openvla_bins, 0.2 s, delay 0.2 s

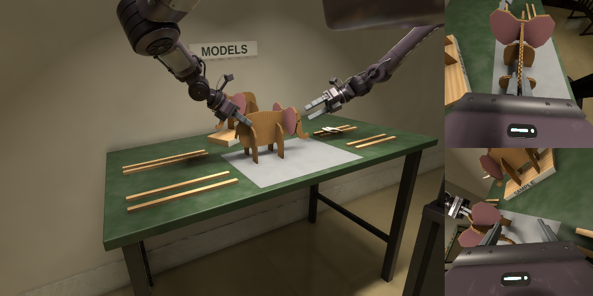R 362 -147 1008, -84 46 28, 46 34 82, 76. L 87 -91 861, 78 48 41, 29 31 -91, 6. Base. Camera 363, -7 -94 -35

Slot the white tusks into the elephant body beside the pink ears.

157 129 149 146 163 105 177 128 128 128 128 128 128 0 128 128 128
